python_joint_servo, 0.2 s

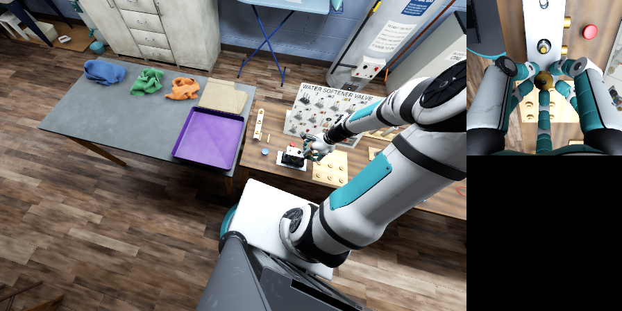R joints 7 22 130 12 30 29, 449 -22 941, -2 10 -99, 69 -72 -8, 33, tips 0 -25 147, 24 -8 147, 14 20 146, -15 20 147, -23 -8 146. Torso joints 752. Base. Camera -4 209 1674, 37 15 -92, 38 -93 0
arm.servo_j([0.122, 0.392, 2.261, 0.202, 0.525, 0.508])
arm.gripper.move(0.033)
arm.move_thumb(0.000, -0.025, 0.147)
arm.move_index(0.024, -0.008, 0.147)
arm.move_middle(0.014, 0.020, 0.146)
arm.move_ring(-0.015, 0.020, 0.147)
arm.move_little(-0.023, -0.008, 0.146)
torso.move(0.752)
base.move(0.000, 0.000, 0.000)

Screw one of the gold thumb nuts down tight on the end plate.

arm.servo_j([0.122, 0.393, 2.259, 0.200, 0.530, 0.055])
arm.move_thumb(0.000, -0.024, 0.147)
arm.move_middle(0.014, 0.020, 0.147)
arm.move_ring(-0.014, 0.020, 0.147)
arm.move_little(-0.022, -0.007, 0.146)
